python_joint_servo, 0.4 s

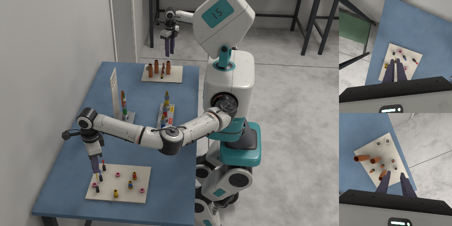R joints 121 80 -110 88 -85 101 -146, 411 -525 961, 0 0 -100, -45 -89 0, 36. L joints 106 57 -96 61 -87 100 -144, 525 496 978, 1 0 -100, 55 -84 0, 9. Torso joints 306. Base. Camera 78 1370 2008, 13 -77 -62, -98 -18 1
right.servo_j([2.117, 1.394, -1.927, 1.533, -1.485, 1.757, -2.542])
right.gripper.move(0.036)
left.servo_j([1.848, 1.000, -1.670, 1.057, -1.510, 1.752, -2.509])
left.gripper.move(0.009)
torso.move(0.306)
base.move(0.000, 0.000, 0.000)

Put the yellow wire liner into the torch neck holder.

left.servo_j([1.906, 1.009, -1.614, 1.359, -1.448, 1.844, -2.204])
left.gripper.move(0.006)
